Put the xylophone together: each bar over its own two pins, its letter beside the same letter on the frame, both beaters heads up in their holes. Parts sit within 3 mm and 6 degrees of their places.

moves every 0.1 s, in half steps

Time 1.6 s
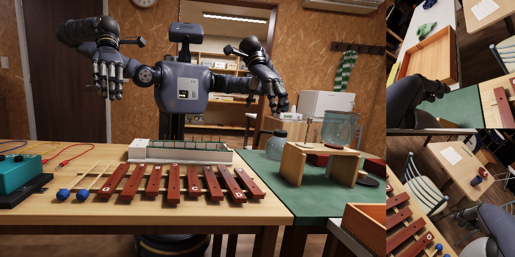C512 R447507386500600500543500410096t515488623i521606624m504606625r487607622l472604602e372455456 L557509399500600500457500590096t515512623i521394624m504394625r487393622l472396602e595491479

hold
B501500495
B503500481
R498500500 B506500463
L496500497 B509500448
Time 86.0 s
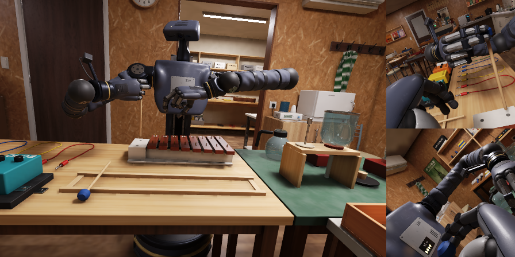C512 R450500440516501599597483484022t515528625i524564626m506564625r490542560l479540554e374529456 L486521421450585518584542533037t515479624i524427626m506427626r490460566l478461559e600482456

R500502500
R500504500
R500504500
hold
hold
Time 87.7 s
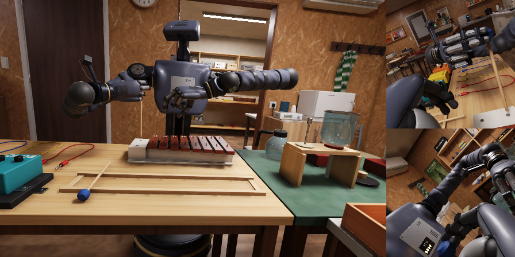C512 R450501440516500599597483484022t515528625i524564626m506564625r490542560l479540554e374530456 L486521421450585518584542533037t515479624i524427626m506427626r490460566l478461559e600482456

R498512500
R500512500498500500500
R502512500
R500512500
R500512500
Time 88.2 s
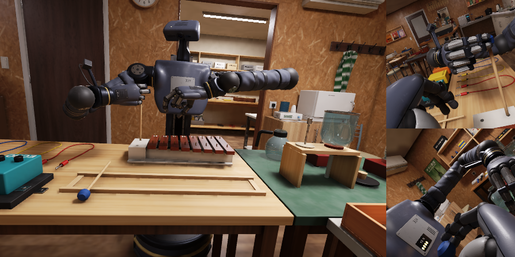C512 R450505440516501599597483484022t515528625i524564626m506564625r490542560l479540554e374531457 L486521421450585518584542533037t515479624i524427626m506427626r490460566l478461559e600482456

R500510500
R500506500
hold
hold
hold
R502512500i499498499l500500501e498498500
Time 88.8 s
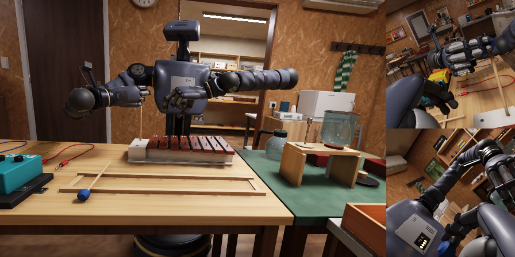C512 R450506439516501599597483484022t515528625i524564626m506564625r490542560l479540554e375531457 L486521421450585518584542533037t515479624i524427626m506427626r490460566l478461559e600482456

R504524499502500502500t500503499r500499501
R504530497503500504500
R505534495503500504500
R507534495504500503500r500500501
R507528495504500503500l501499501
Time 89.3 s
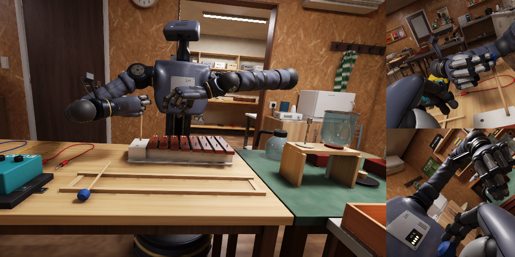C512 R452515438516498599598486484022t515527624i524564625m506564625r490541561l478540555e376533458 L486521421450585518584542533037t515479624i524427626m506427626r490460566l478461559e600482456

R506518497503500504500
R504510499
R498504502498500498500
R493502505496500497500
R489500508495500495500
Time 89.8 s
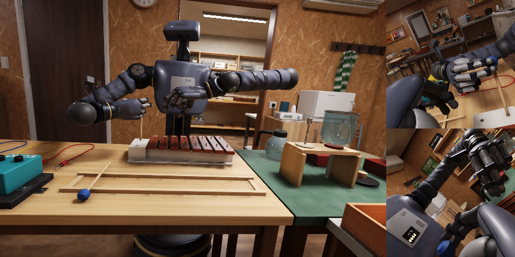C512 R451516439516499599598486484022t515528624i524565625m506564625r490541562l479539556e376534459 L486521421450585518584543533037t515479624i524427626m506427626r490460566l478461559e600482456

R489500508495500495500
R491500507497500496500
R495500505497500496500
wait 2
Rt499502500i500498500m500499500
Rt500501500i500499500
Rt500499500i500501500m500501500
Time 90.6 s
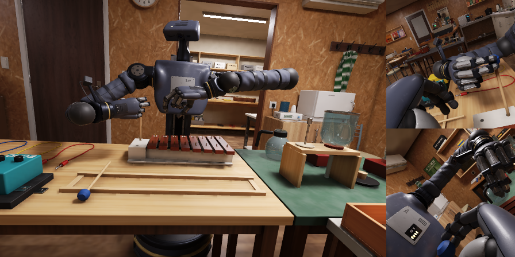C512 R450516440516500599597482484023t515527625i524565625m506565626r490541562l479539556e375534460 L486521421450585518584542533037t515479624i524427626m506427626r490460566l478461559e600482456

Rt500498500i500502500m500502500
Rt500496500i500504500m500504500
Rt500495500i500504500m500505500
Rt500494500i500506500m500507500r500500502l500500502
hold
Rr500500502
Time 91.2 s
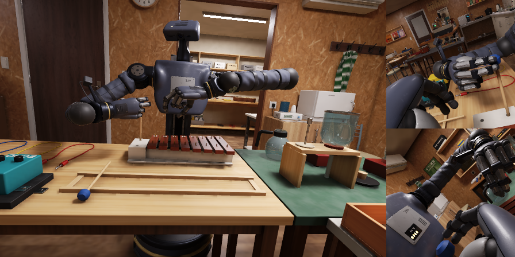C512 R450517440516500599597482484037t515521625i524572625m506572626r490541563l479539558e375534460 L486521421450585518584542533037t515479624i524427626m506427626r490460566l478461559e600482456

Rr500500502l500500502
Ri500501500
hold
Rr500499501
R499500492
R497500480
R494500469
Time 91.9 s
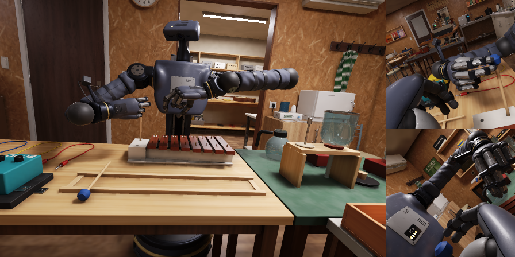C512 R449517438516501599597482484039t515520625i524574626m506573626r490540566l478539559e376534459 L486521421450585518584542533037t515479624i524427626m506427626r490460566l478461559e600482456

R495498464
R497498478
hold
hold
hold
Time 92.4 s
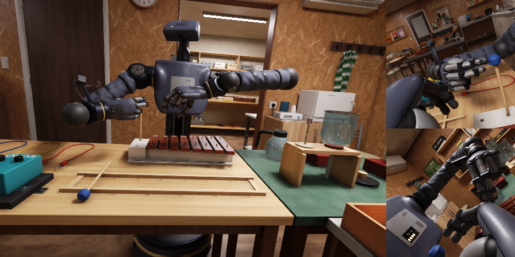C512 R449516433516501599597482484039t515520625i524574626m506573626r490540566l478539559e378534456 L486521421450585518584542533037t515479624i524427626m506427626r490460566l478461559e600482456

hold
R499500492t500502500i499498500m500499500
R498500482
R496500470
R495500462500500502500
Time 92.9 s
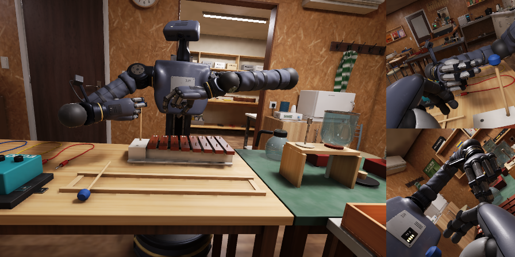C512 R448516429516500599597482484036t515521625i523572626m506573626r490540566l478539559e380534454 L486521421450585518584542533037t515479624i524427626m506427626r490460566l478461559e600482456

R496500470503498506500
R497500480506498513500
R497504476512496531500
R497506462518494546500
R495506450520494560500
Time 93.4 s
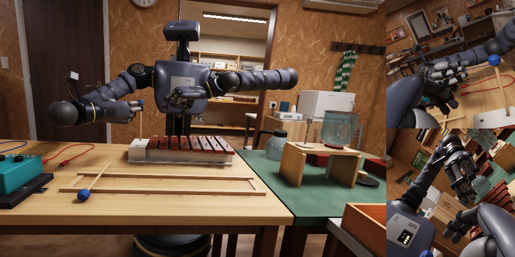C512 R447517422514496599599500486036t515521625i523572625m506572626r490540566l478539559e383530447 L486521421450585518584542533037t515479624i524427626m506427626r490460566l478461559e600482456

R495506446521494566500e516448451
R495506450517496564500e516446455
R496504456512498561500e511432458
R494504458510502559500e503410459
R492504457508504557500e507398461
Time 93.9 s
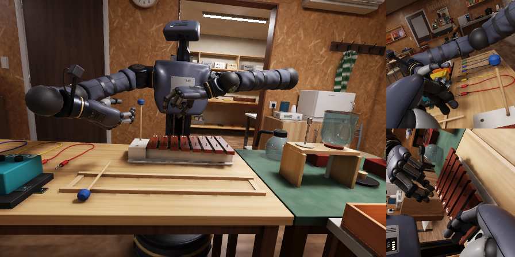C512 R446518408517487598579561494036t515521625i523572625m506572626r490540566l478539559e386512435 L486521421450585518584542533037t515479624i524427626m506427626r490460566l478461559e600482456

R494504454506506560500e521400461
R494502452503510564500e530398466
R491502449499512571500e542398466
R491502447496516573500e553410473
R491500447492520574500e555426476
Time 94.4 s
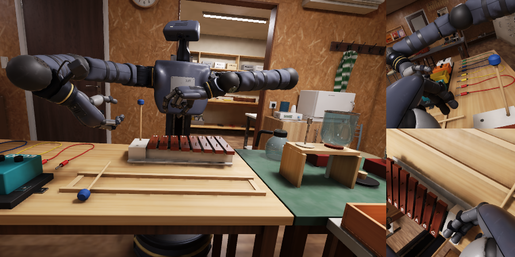C512 R444519394532500595527596490036t515521625i523572625m506572626r490540566l478539559e396485425 L486521421450585518584542533037t515479624i524427626m506427626r490460566l478461559e600482456

R491500447488522574500e554444483
R493500448483524573500e551452489
R495500450477528570500e543454490
R495498450473530568500e540452497
R495498450468530565500
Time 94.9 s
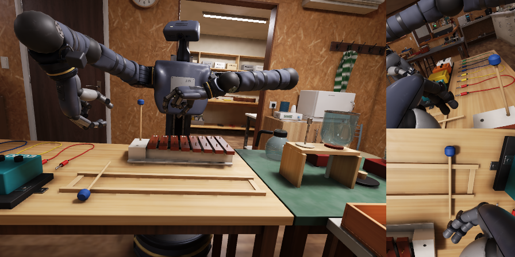C512 R442521379542542581458588477036t515521625i523572625m506572626r490540566l478539559e409471422 L486521421450585518584542533037t515479624i524427626m506427626r490460566l478461559e600482456

R497498450464532563500
R500498452458534560500
R500500454453534557500
R498510456449534553500
R500528456444534550500e512494498
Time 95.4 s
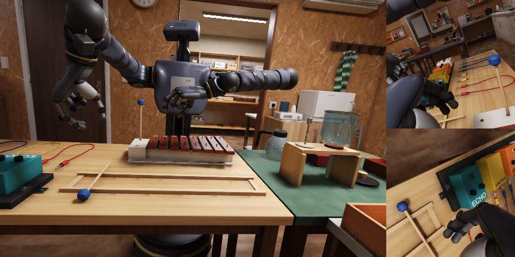C512 R441523364525587542412539472036t515521625i523572625m506572626r490540566l478539559e417461424 L486521421450585518584542533037t515479624i524427626m506427626r490460566l478461559e600482456

R500562458444532546500e507528489
R501596462446528537500e510554481
R501614474461518525500e510568481
R500614486478510513500
R499594494e507562489
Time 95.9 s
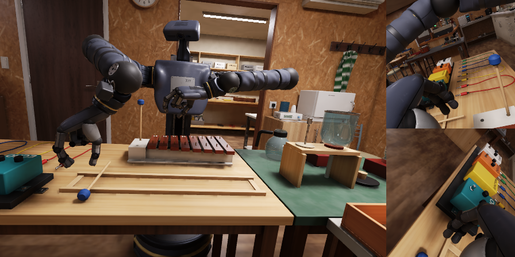C512 R440548354501600501401501484036t515521625i523572625m506572626r490540566l478539559e420474419 L486521421450585518584542533037t515479624i524427626m506427626r490460566l478461559e600482456

R500568498496502501500e503554492
R500536502
R500512502500500500500
hold
hold
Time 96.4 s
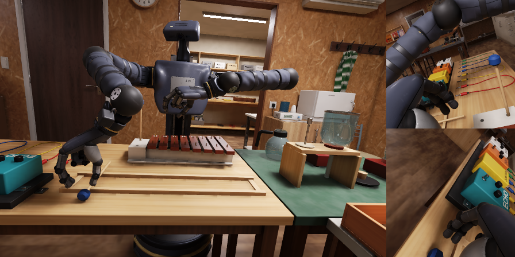C512 R440558354500600500401500485036t515521625i523572625m506572626r490540566l478539559e420482418 L486521421450585518584542533037t515479624i524427626m506427626r490460566l478461559e600482456

R500510500500496500500
R502524500500494502500
R502532502500494502500
R502530502500496500500
R500524502
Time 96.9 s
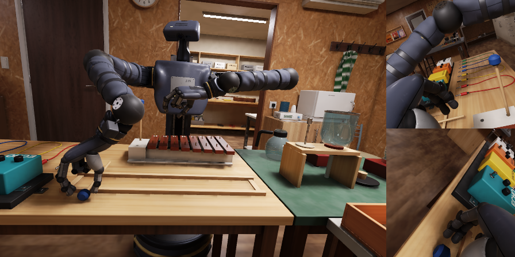C512 R440563354500600500402500481036t515521625i523572625m506572626r490540566l478539559e420485418 L486521421450585518584542533037t515479624i524427626m506427626r490460566l478461559e600482456

R500516500
hold
hold
hold
Rt500505500i500495500m500494500
hold
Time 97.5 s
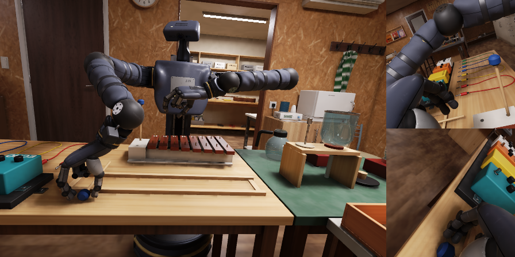C512 R440566354500600500402500481034t515522625i523571626m506571626r490540566l478539559e421486418 L486521421450585518584542533037t515479624i524427626m506427626r490460566l478461559e600482456

Rt500505500i500495500m500494500
Rt500505500i500494500m500494500
Rt500505500i500495500m500494500
Rt499500500i500497500m500494500
Rt500505498i500498499m500498498
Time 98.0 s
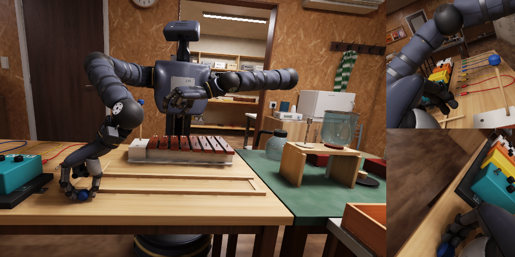C512 R440566354500600500402500481023t515526625i524564626m506563626r490540566l478539559e421486418 L486521421450585518584542533037t515479624i524427626m506427626r490460566l478461559e600482456

Rt501510497i500497499m500497498r500500498l500500498
Ri500498499m500499498r500500497l501500497
Rt500507498
Rt500506499m500497499r500500497l501501498
Rr500500497l500500498
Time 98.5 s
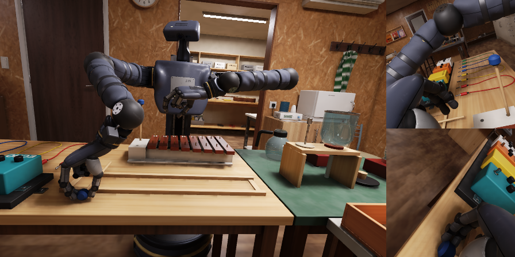C512 R440566354500600500402500481021t515528624i524564625m506564625r490540563l479540557e421486418 L486521421450585518584542533037t515479624i524427626m506427626r490460566l478461559e600482456

Ri499497499l500500498
R500494500r500501497l500500498
R500482500t501507498l500501498
R500456500
R500426502r500501499l500501498e489452506
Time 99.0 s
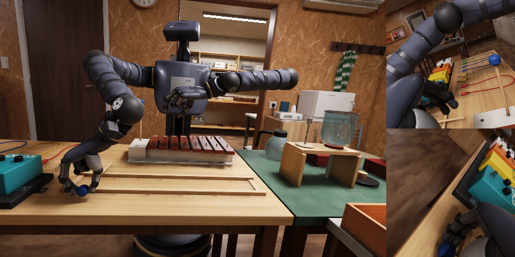C512 R440561354500600500402500481021t516528624i524564625m506564626r490541559l479541553e420484418 L486521421450585518584542533037t515479624i524427626m506427626r490460566l478461559e600482456

R500410502500498498500m500496498r500501499e483444508
R499408506499496496500i500496499e475444511
R500426516498488488500r499501499e452448518
R500450530497476476500t500508499r499501499
R500464542496466466500t500508498i499496499r500501498
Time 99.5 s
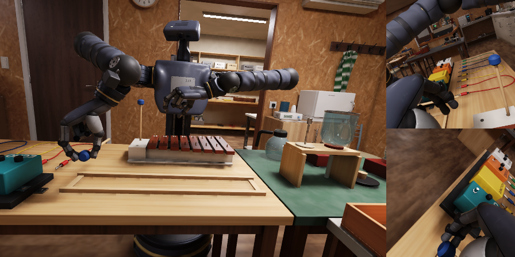C512 R441541357510600499405509471021t516528624i524564625m506564625r490542558l478541552e408469423 L486521421450585518584543533037t515479624i524427626m506427626r490460566l478461559e600482456

R500466548494460458500l500501499
R501462552494458456500
R503460552494458456500t500508498
R505458552494458456500
R505454550494458456500
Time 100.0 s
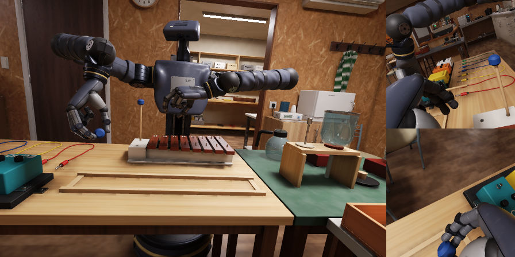C512 R443530371547588504433539437021t516528624i524564625m506564625r490543556l478542551e378470440 L486521421450585518584543533037t515479624i524427626m506427626r490460566l478461559e600482456

R502452548494458456500e426524568
R502452548494458456500
R504450548494456456500
R504452548496456456500
R506452548496458456500
